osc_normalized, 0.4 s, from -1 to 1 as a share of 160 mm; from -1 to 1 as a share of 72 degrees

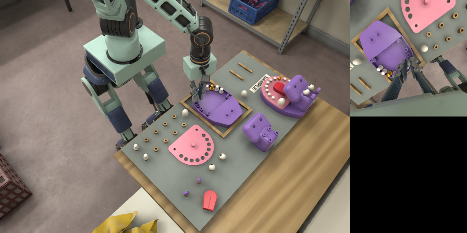R 385 59 78, 7 -2 -100, -34 -94 0, 11. Base. Camera 741 -418 865, -38 38 -85, 70 71 0

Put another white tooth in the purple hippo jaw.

[0.000, -0.004, -0.062, 0.000, 0.000, 0.000, 1.00, 0.000, 0.000, 0.000]
